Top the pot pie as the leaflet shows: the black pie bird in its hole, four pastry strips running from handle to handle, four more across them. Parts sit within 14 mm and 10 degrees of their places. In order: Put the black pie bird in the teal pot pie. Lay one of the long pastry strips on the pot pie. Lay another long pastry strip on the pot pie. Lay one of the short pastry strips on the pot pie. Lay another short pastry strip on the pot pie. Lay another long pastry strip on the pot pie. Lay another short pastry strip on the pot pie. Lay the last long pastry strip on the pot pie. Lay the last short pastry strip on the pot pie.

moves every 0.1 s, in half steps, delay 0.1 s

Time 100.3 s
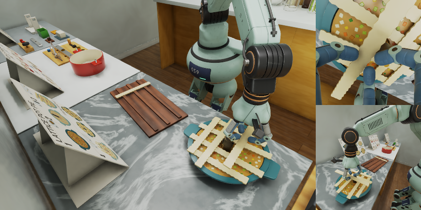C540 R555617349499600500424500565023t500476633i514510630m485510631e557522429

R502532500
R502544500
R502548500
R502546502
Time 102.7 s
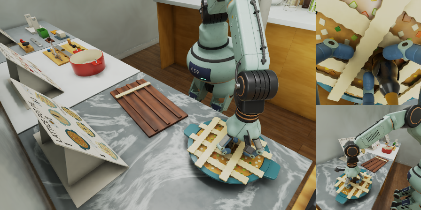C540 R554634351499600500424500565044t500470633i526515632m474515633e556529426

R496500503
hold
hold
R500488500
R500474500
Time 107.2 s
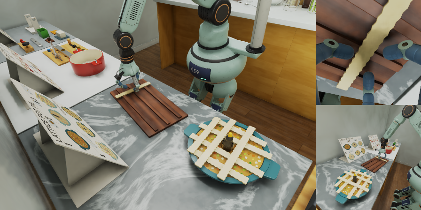C540 R459640457499600500445500584044t500470633i526515632m474515633e505507477

R500510500
R500508500
R500510500
R500510500
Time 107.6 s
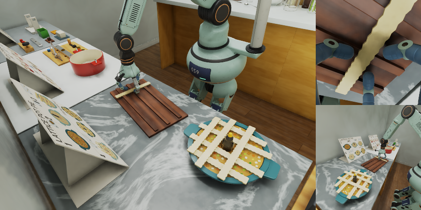C540 R459643457499600500445500584044t500470633i526515632m474515633e504508476

R500508500
R500500500
hold
hold
hold
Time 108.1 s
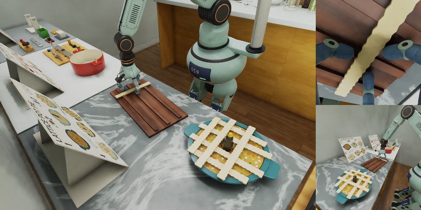C540 R459644457499600499445500584044t500470632i526515632m474515633e503509476

hold
Rt500500501
hold
R500498500502498500500
R500498502t500506500i496497500m504497500
R500498500
Rt500506500m504497500
R500500500500500498500t500504500i496498500m504498500
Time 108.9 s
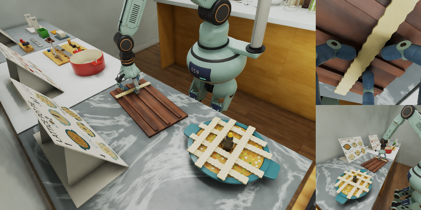C540 R459643457500600500444499583037t500474633i523514632m476514633e504509476

Ri496498500m505498500
Rt500499500i496498500m505498500
Rt500498500i496497500m504497500
R500500500i496497500m500499500
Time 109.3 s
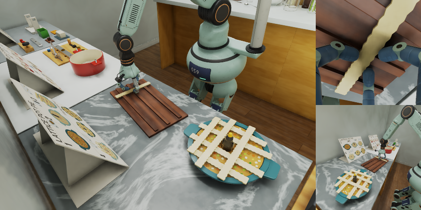C540 R459643457500600500444500583030t500477633i520512633m481512633e503509476

Ri496497500
Ri496497500
Rt500503498i498498498m504498498
Rt500506498i497497497m507496497
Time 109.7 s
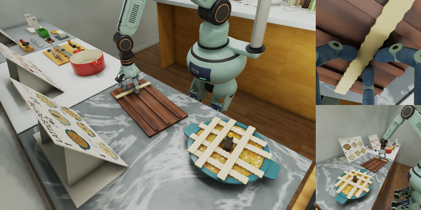C540 R459643457500600500444500583028t500475633i516510633m481511633e503509476

Rt500506497i497497496m507496496
Rt500506498i496496497m505496497
Rt500505498m502496498
Ri498496498m501496499
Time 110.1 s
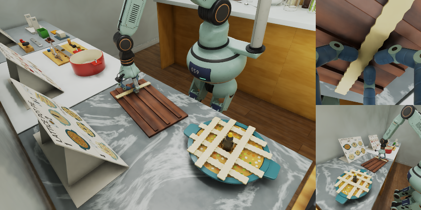C540 R459643457500600500444500583023t500476632i514510631m486510631e503509476

hold
hold
R500494500
R500482500i499495499
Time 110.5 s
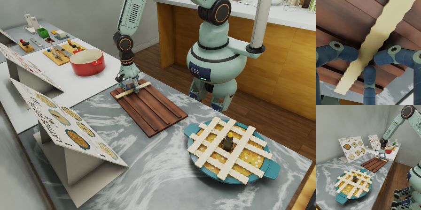C540 R459643457501600500444500583022t500476633i513510631m487510631e503509476

R500464500i498497498m502497498
R502444498
R508424490
R518410478
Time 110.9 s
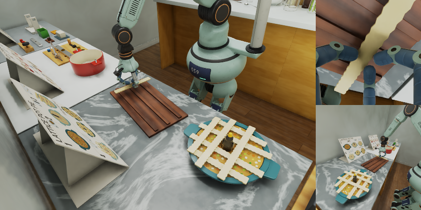C540 R459633457500600500444500583021t500476633i513510631m487510631e508504478

R535408459502496500500
R552416441502494500500
R567436424500494500500
R576456416500494500500
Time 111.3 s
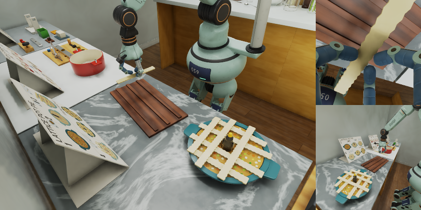C540 R469614447499600501442499581021t500476633i513510631m487510630e521494480

R579474412500494498500
R582488409500494498500
R582496409500492498500
R584500407500492498500
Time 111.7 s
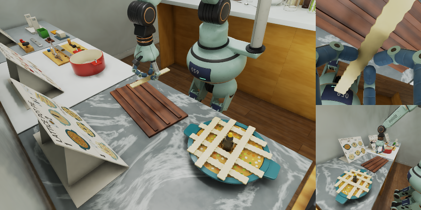C540 R484609430499600501439499579021t500476633i512510631m487510630e531490476

R584502407498492498500
R584502407498492498500
R584502409500494498500
R584502407500494498500
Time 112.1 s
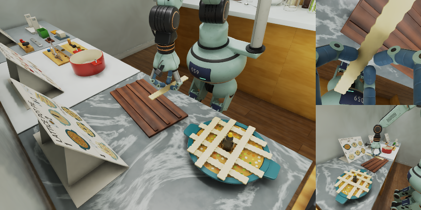C540 R505609407500600501433499575021t500476633i512510631m487510630e537492467

R584502405498492498500
R584502407498492500500
R584502409498494500500
R584502407498494498500
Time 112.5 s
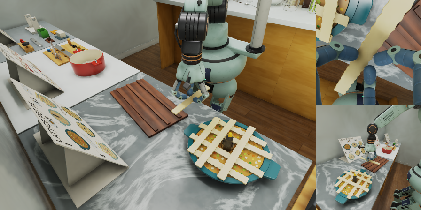C540 R523609387499600501430499571021t500476633i512510631m487510630e542497456

R584502407500492498500
R582502407500492498500
R582504407498494498500
R582506409498494500500
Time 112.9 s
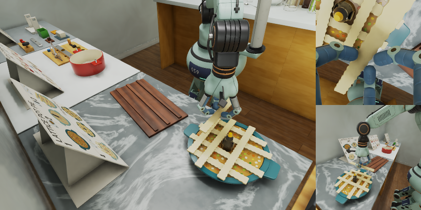C540 R540609369500600501426499567021t500476633i512510631m487510630e549506444

R579510414498494500500
R573516421
R557522438
R542526453
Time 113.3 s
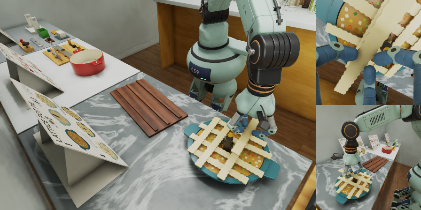C540 R559612348500600501424499565021t500476633i512510630m487510630e558519431

R523524473
R510520488
R502512498
hold
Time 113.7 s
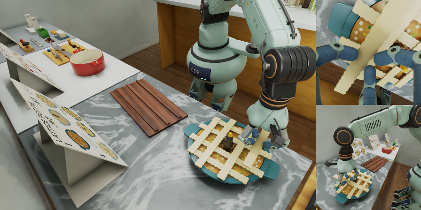C540 R563617343500600501424499565021t500476633i512510630m487510630e561528426

hold
R498508498
R498518498
R498532498
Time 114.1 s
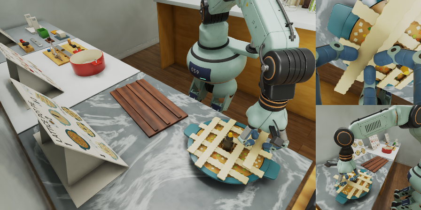C540 R563618343500600500424500565021t500476633i512510630m487510630e561529425

R497544496
R498548498
R498544500
R500538500
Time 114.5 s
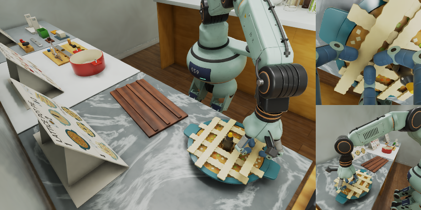C540 R563627343500600501424500565021t500476633i512510630m487510630e561533423

R500528500
R500520500
R500512500
R500504500
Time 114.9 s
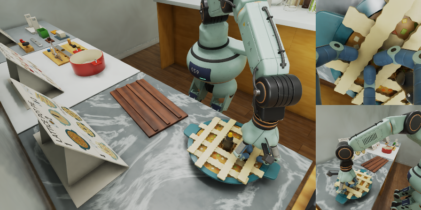C540 R562633343500600500424500565021t500476633i512510631m488510630e561536422

Rm501497499
Rt500502498i502499500m498499500
Rt500498500i509503502m491503502
Rt500494501i513505502m487505502
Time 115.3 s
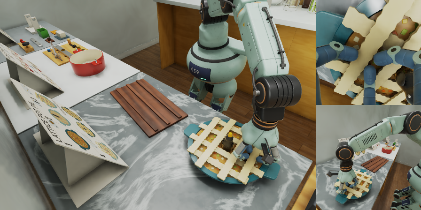C540 R562633343500600500424500565021t500476633i512510631m488510630e561536422

Rt500493502i513505502m487505502
Rt500495500i507504501m493504501
Ri503502500
Rt500500499
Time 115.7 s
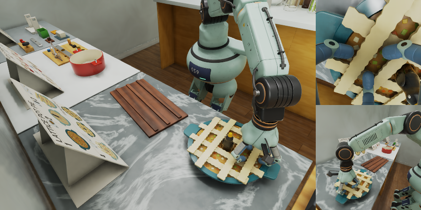C540 R562633343500600500424500565044t500469633i526515633m474515633e561536422

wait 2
R500488500
R500472502
R501446506
R500424512
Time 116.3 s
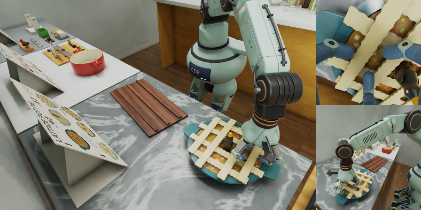C540 R562630343500600500424500565044t500470633i526515633m474515633e561535423

R502404530
R503394550
R506402562
R505416568
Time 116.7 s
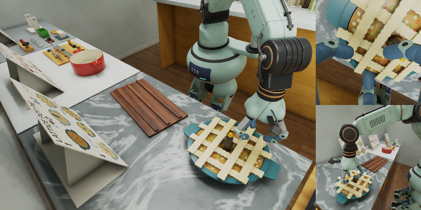C540 R563614348500600500424500565044t500470633i526515633m474515633e561519431

R504434562
R503448548
R502466532
R502480520
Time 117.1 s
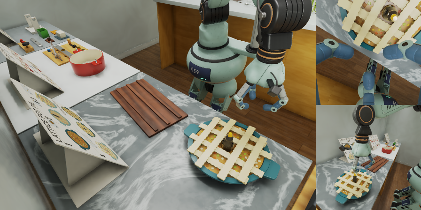C540 R564595362500600499424500565044t500470633i526515633m474515633e560504444

hold
R500498502
hold
hold
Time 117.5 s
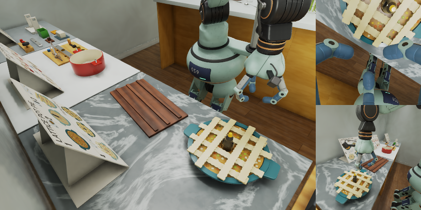C540 R564593365500600500424500565044t500470633i526515633m474515633e560501446

hold
hold
hold
hold
